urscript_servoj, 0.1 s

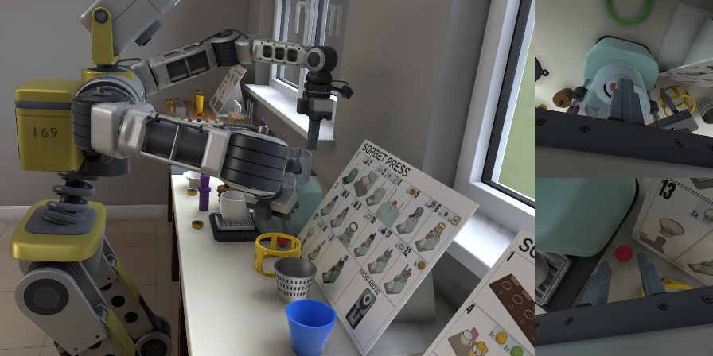R joints 88 44 -107 122 -122 53 -135, 418 -71 53, 35 35 -87, 71 -71 0, 36. L joints 113 13 -107 68 115 -88 52, 518 54 224, 0 0 -100, 0 -100 0, 0. Torso joints 389. Base. Camera 142 -1063 497, 22 93 -30, 97 -21 8
servoj([1.5414, 0.7627, -1.8668, 2.1361, -2.1371, 0.9166, -2.3564]) # right
rq_move(171) # right
servoj([1.9699, 0.2183, -1.8655, 1.1792, 2.0072, -1.5429, 0.9002]) # left
rq_move(255) # left
set_torso([0.389])
set_base([0.000, 0.000, 0.0000])

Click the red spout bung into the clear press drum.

servoj([1.5025, 0.7290, -1.8720, 2.0845, -2.1700, 0.8871, -2.3517]) # right
